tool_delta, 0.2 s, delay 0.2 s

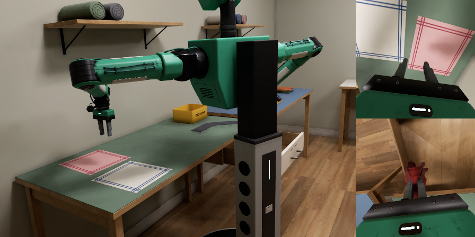R 566 524 2038, 6 99 10, -58 12 -80, 11. L -386 417 1498, 0 100 -1, -82 1 58, 44. Base. Camera 1387, -1 24 97, 100 6 0

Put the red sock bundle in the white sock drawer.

R533506579519500500495 L500500500500500500500 B500500500
